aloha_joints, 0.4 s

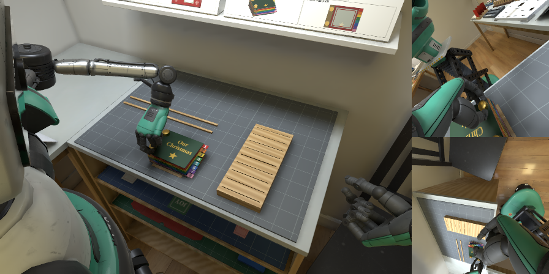R joints 60 66 -52 105 -69 67 -51, 500 -152 237, 18 97 -13, 1 -14 -99, 6, tips 15 32 124, 15 63 126, 7 44 74, -10 40 66, -21 39 60. L joints 67 75 -78 105 109 -101 -128, 316 332 70, 0 -1 -100, 93 37 0, 16, tips 15 -31 124, 24 -63 126, 7 -62 125, -9 -40 59, -21 -40 53. Torso joints 283. Base. Camera 142 -237 667, 38 59 -71, 81 -59 -6
[1.168, 1.310, -1.357, 1.835, 1.896, -1.757, -2.238, 0.17, 0.015, -0.031, 0.124, 0.024, -0.063, 0.126, 0.007, -0.062, 0.125, -0.009, -0.040, 0.059, -0.021, -0.040, 0.053, 1.053, 1.152, -0.900, 1.827, -1.197, 1.172, -0.896, 0.06, 0.015, 0.032, 0.124, 0.015, 0.063, 0.126, 0.007, 0.044, 0.074, -0.010, 0.040, 0.066, -0.021, 0.039, 0.060, 0.283, 0.000, 0.000, 0.000]

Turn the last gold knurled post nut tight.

[1.186, 1.209, -1.379, 1.915, 1.653, -1.961, -2.608, 0.18, 0.016, -0.030, 0.124, 0.024, -0.064, 0.126, 0.006, -0.063, 0.125, -0.010, -0.041, 0.059, -0.021, -0.040, 0.054, 1.053, 1.151, -0.900, 1.826, -1.197, 1.172, -0.896, 0.07, 0.015, 0.032, 0.124, 0.015, 0.062, 0.125, 0.007, 0.044, 0.074, -0.010, 0.040, 0.065, -0.021, 0.039, 0.060, 0.283, 0.000, 0.000, 0.000]
